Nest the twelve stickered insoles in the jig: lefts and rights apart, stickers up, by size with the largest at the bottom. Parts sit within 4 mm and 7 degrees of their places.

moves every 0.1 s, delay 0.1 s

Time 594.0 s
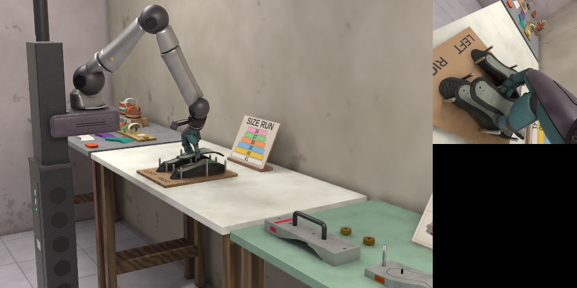C512 R477621799521596518449495586043t514516624i524572625m507575625r490543556l478542551e447493752

R499524500t501515498
R499519500i500494499m499492498
R498515500t501511498i500495499m500494498
R499509500t500504500i500498500m500498500
R499505500t500499500i500501500m500501500
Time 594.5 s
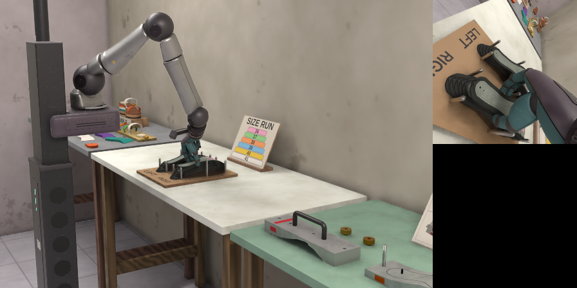C512 R477629799522596518450495586044t514515624i524572625m507575625r490543556l478542551e451499750

R499502500t500497500i500504500m500503500
Rt500496500i500505500m500505500
Rt500494500i500510500m500507500r500498503l501498503
Rt501498500i500508500r500499503l501497505
Ri500504500r500498506l500499503
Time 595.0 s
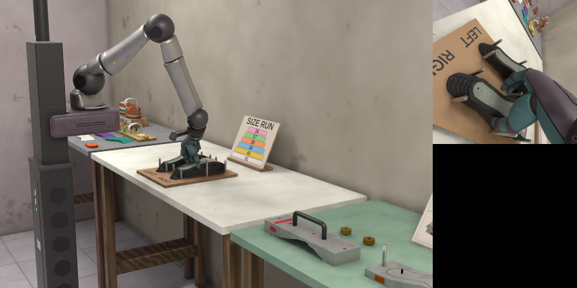C512 R477630799522596518450495586058t514509624i524581626m507582626r490542558l478541552e452500750

Ri500501500r500499503l500499505
R499498500t500495500i500506500m500506500
R499491500t500483500i500518500m500518500r500500502l501499504
R499481500t500482499i500518499m500522499
R499463499501500499500t500485498m500515499r500500502
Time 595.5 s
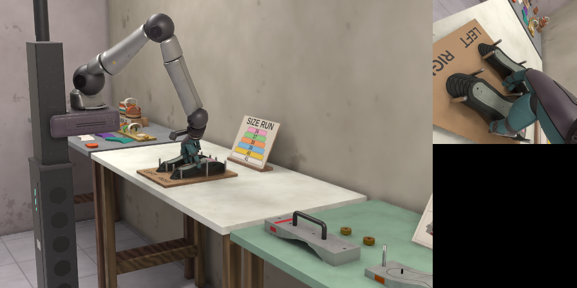C512 R477629799522596518450495586084t515498625i524597626m507596626r490541563l479539559e452500750

R498448499502500497500i500506499r500500502e469460504
R496441498504500492500t500497499e459457496
R493442497507500487500r500500502e453460487
R491453495510500483500e455471477
R490466494512500481500e460484469
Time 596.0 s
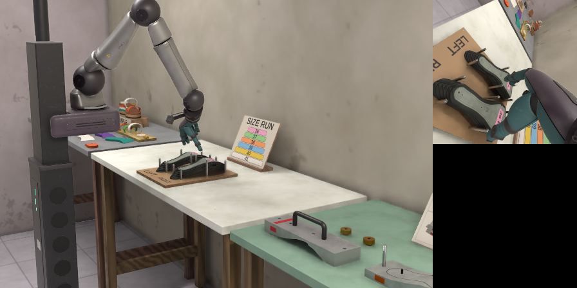C512 R477610799530593523450495586096t515488623i524606624m507606625r490541566l479539560e440486750

R490479494513499480500e469497462
R491488495512499480500e475506459
R492494496510500483500
R494497497508500487500
R496499498505500492500
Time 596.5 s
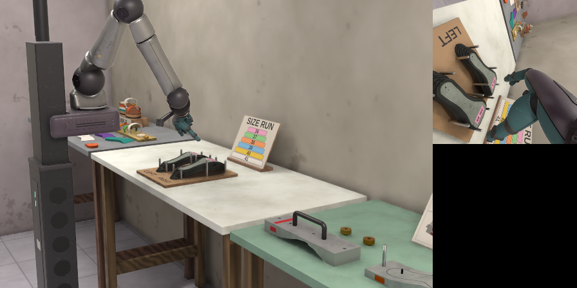C512 R474602797551578536448495585096t515488623i524606624m507606625r490541566l479539560e428484737

hold
hold
hold
hold
hold
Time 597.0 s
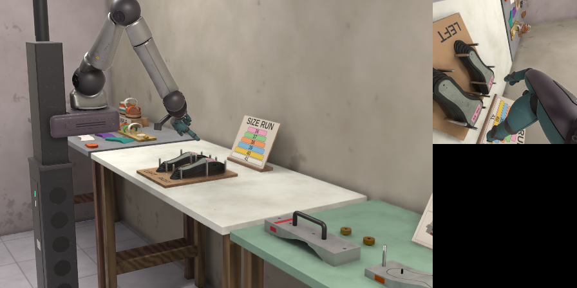C512 R474602797555574538448495585096t515488623i524606624m507606625r490541566l479539560e426486732

hold
hold
hold
hold
hold
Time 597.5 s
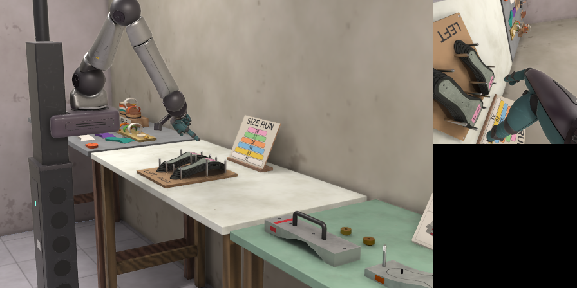C512 R474602797555574538448495585096t515488623i524606624m507606625r490541566l479539560e426486732

done
